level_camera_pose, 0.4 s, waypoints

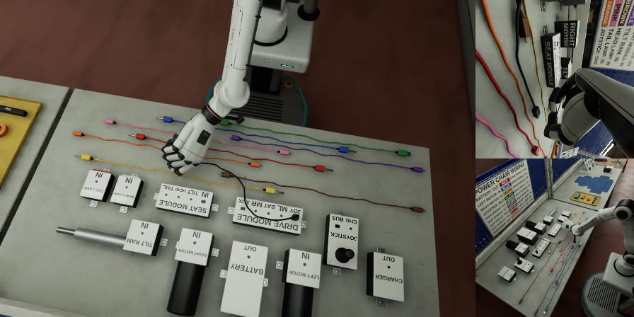R -207 882 370, -78 62 7, -9 0 -100, 13, tips 25 42 155, 25 92 156, 9 62 106, -14 57 94, -31 56 84. Base. Camera 1790, 1 93 37, 100 -1 0
R448721342422562507491500400013t500500500i500500500m500500500r500500500l500500500 B500500500

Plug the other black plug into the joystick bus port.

R445722343421561511485498401013i500500501m500499500r500500499
